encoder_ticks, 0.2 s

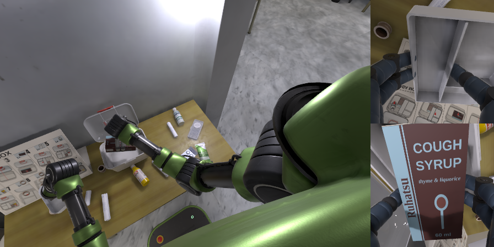R joints -28 19 84 -19 -69 -127, 596 46 172, 3 26 -97, -95 32 6, 64, tips 0 -40 145, 12 41 146, -12 41 146. L joints 1 -1 107 -44 -98 -76, 505 318 172, 32 10 -94, -31 95 0, 40, tips 0 28 145, 12 -28 146, -12 -28 146. Torso joints 704. Base. Camera 94 -35 946, 47 -28 -84, -51 -86 0
1733,2260,3008,1837,1269,606,64,0,-40,145,12,41,146,-12,41,146,2059,2040,3271,1545,928,1187,40,0,28,145,12,-28,146,-12,-28,146,704,0,0,2048

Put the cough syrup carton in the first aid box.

1678,2315,2912,1784,1290,469,49,0,-24,142,12,27,145,-12,28,145,2059,2039,3272,1545,928,1186,25,0,20,143,12,-22,145,-12,-22,144,704,0,0,2048
